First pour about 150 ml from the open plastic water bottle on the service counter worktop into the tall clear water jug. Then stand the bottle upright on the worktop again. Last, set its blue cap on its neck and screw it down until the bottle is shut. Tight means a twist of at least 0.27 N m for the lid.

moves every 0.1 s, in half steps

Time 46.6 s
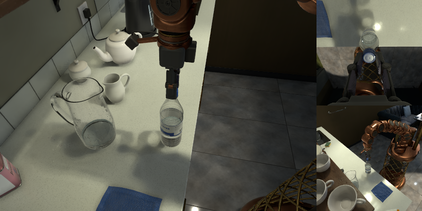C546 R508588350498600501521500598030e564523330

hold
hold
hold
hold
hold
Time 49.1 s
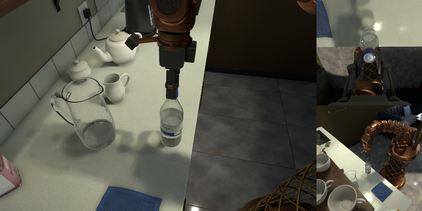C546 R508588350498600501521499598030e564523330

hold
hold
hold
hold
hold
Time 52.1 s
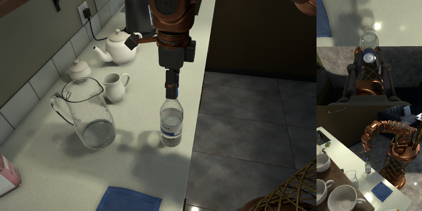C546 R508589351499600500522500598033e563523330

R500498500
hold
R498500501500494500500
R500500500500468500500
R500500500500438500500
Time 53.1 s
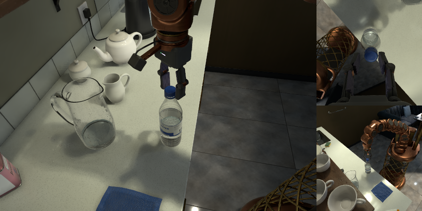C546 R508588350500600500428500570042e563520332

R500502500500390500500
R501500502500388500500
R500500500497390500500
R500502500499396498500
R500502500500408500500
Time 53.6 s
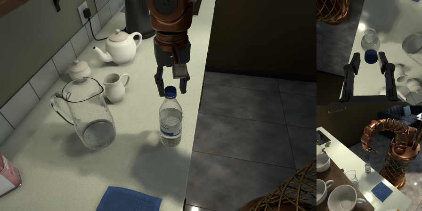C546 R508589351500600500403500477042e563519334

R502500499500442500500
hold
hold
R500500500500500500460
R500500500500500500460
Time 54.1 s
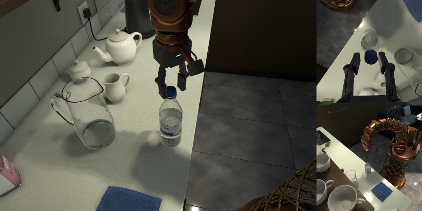C546 R508588351500600500412500453042e563518334

R500500500500500500460
R500500500500500500461
hold
hold
hold
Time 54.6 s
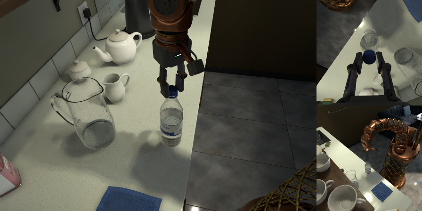C546 R508588350500600500412500453031e563518334

hold
R500502500
R500506500
R500512500
R500516500
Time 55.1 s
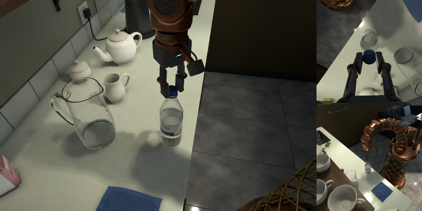C546 R508588350500600501412500453030e563518334

R501520502500502500500
R501524502499510498500
R501528502497520500500
R500532500499530498500
R501534502499538498500
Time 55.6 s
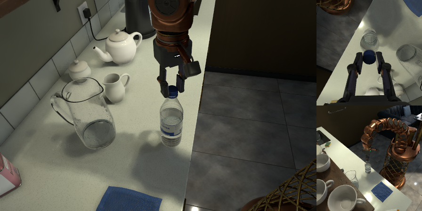C546 R508588350500600500408500462030e563518334

R500536500499556498500
R501536502499576498500
R501538502499590498500
R500538503499598498500
R500538503499596498500e502522506
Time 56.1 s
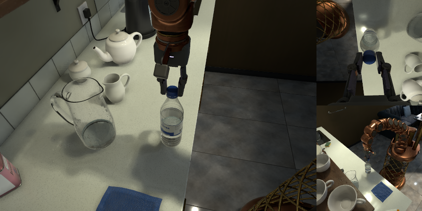C546 R508588350499600500405499532030e563519334

R501538502499588498500e503522508
R499540498500576500500e503522508
R498540501498564501500e506518515
R496540501498554501500
R494540502501544502500
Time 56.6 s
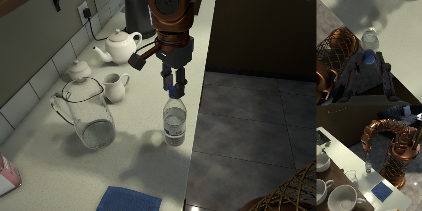C546 R509589350501600499443501582030e563520333

R494540502501526502500
hold
hold
hold
hold
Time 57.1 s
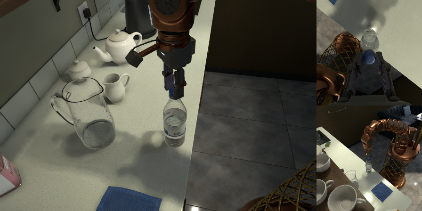C546 R509589350500600499452501588030e563520333

hold
hold
hold
hold
hold
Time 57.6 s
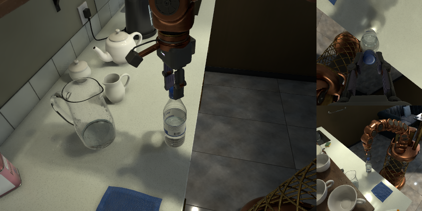C546 R509589350500600499452501588030e563520333

R493540505503510500500
R493540505503518500500
R493540505501522502500
R493540505503520500500
R496540505502518499500
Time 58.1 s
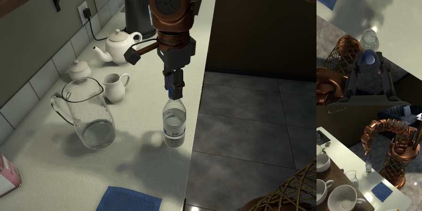C546 R508589350500600499463501593030e563520333

R496540505502518499500
hold
hold
hold
hold
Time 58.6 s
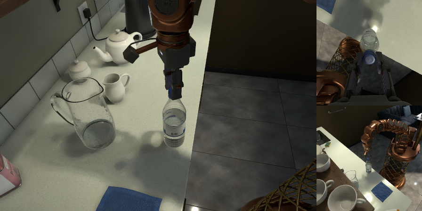C546 R508589350500600499469501595030e563521333

hold
hold
hold
hold
hold
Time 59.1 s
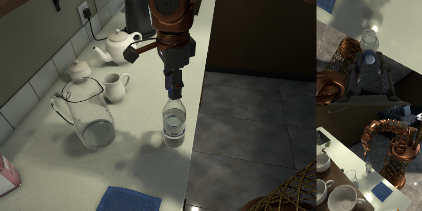C546 R508589350500600499470501595030e563521333

hold
hold
hold
hold
hold
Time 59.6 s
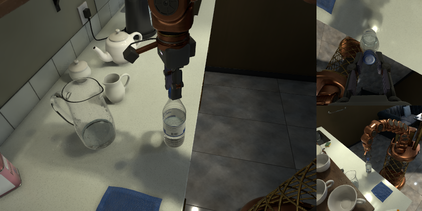C546 R508589350500600499470501595030e563521333

hold
hold
hold
hold
hold
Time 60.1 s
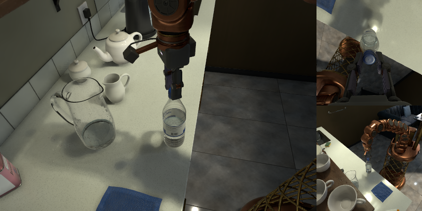C546 R508589350500600499470501595030e563521333

hold
hold
hold
hold
hold
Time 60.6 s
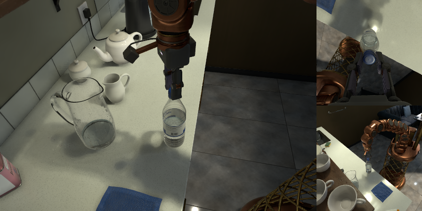C546 R508589350500600499470501595030e563521333

hold
hold
hold
hold
hold
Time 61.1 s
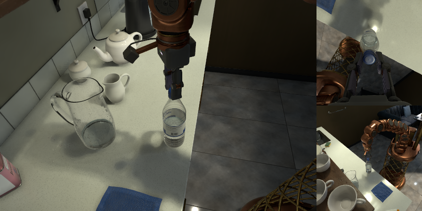C546 R508589350500600499470501595030e563521333

hold
hold
hold
hold
hold
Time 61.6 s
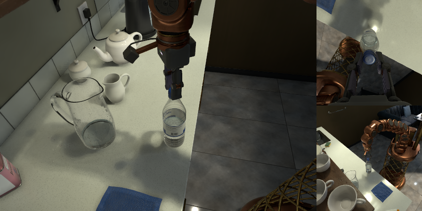C546 R508589350500600499470501595030e563521333

hold
hold
hold
hold
hold
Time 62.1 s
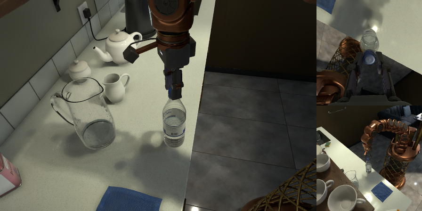C546 R508589350500600499470501595030e563521333

hold
hold
hold
R498538504
R498530504
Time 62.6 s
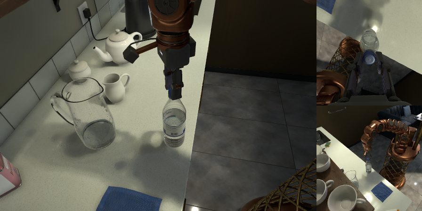C546 R508589350500600499470501595030e563521333

R498520504
R498510504
R497502502501502502518
hold
R498500501
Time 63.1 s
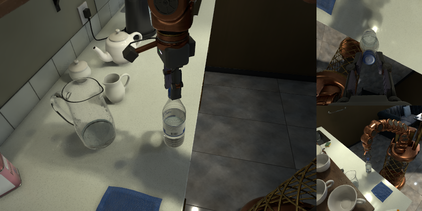C546 R508589350500600499471501596036e563520333

hold
hold
hold
hold
R500496500
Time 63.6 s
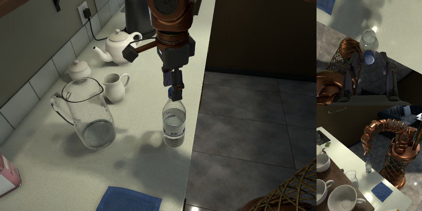C546 R508588350500600500471500596048e563520333

R501488502500500500509
R503474500
R506464498501500502521
R519460492503500505500
R532460490504500509500
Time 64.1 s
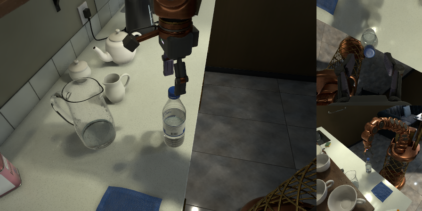C546 R509581350498600501471499596070e567516332

R538460488505500514514
R540462487504500517500
R546462485504500517500
R544464486503500515510
R535472488502500510500
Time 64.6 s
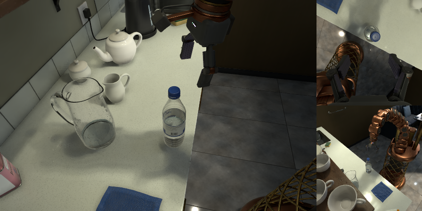C546 R521571346484598506472490595087e589506338

R523484491502500506500
R509492496501500504500
hold
R500500500
hold
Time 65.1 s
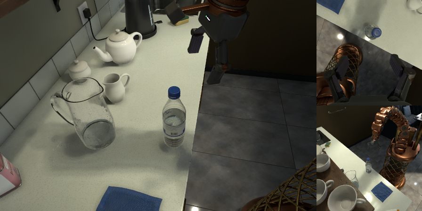C546 R524569345480598507472487595090e595504339

hold
hold
hold
hold
hold
